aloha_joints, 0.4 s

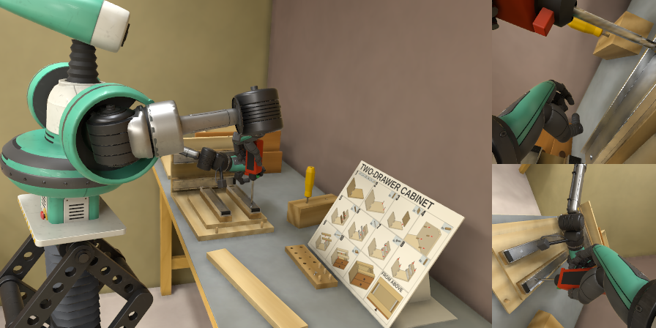R joints 103 17 -108 78 123 -36 -63, 545 99 214, 38 10 -92, -20 98 3, 35, tips 3 15 123, 23 63 124, 5 67 124, -12 72 121, -29 66 109. L joints 57 47 -78 90 -14 -42 59, 651 228 99, 60 33 -73, -78 42 -46, 10, tips 17 -29 106, 18 -65 108, 7 -44 74, -10 -40 66, -21 -39 60. Torso joints 317. Base. Camera -234 -1080 646, 52 80 -30, 85 -53 5
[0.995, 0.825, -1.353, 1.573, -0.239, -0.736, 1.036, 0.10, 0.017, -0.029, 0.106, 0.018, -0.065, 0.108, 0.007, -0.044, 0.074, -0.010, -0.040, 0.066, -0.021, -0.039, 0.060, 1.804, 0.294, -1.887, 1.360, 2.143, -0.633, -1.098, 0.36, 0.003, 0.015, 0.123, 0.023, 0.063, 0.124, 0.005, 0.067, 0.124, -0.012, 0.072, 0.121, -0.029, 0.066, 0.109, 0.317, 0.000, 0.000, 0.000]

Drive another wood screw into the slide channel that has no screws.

[0.995, 0.825, -1.353, 1.573, -0.239, -0.736, 1.036, 0.11, 0.017, -0.028, 0.107, 0.018, -0.065, 0.108, 0.007, -0.044, 0.074, -0.010, -0.040, 0.066, -0.022, -0.039, 0.059, 1.805, 0.295, -1.887, 1.364, 2.143, -0.634, -1.093, 0.20, 0.009, 0.064, 0.106, 0.020, 0.045, 0.116, 0.005, 0.055, 0.119, -0.012, 0.066, 0.121, -0.027, 0.064, 0.109, 0.317, 0.000, 0.000, 0.000]
